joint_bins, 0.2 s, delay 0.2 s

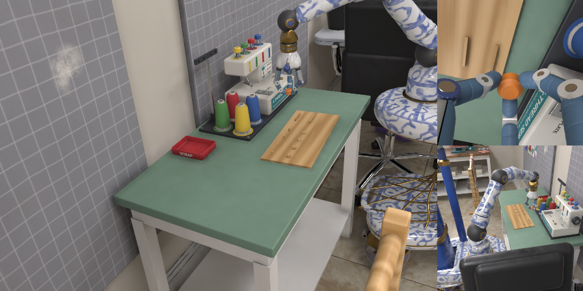R joints -43 34 -8 77 5 69 45, 481 330 869, 0 1 -100, 98 -18 0, 22, tips 0 -19 146, 16 10 146, -17 10 146. Torso joints 381. Base. Camera -96 1639 1470, 50 -71 -50, -85 -53 -10

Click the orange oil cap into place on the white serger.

146 128 128 123 128 133 101 14 128 128 128 129 127 129 128 128 128 128 128 128 128
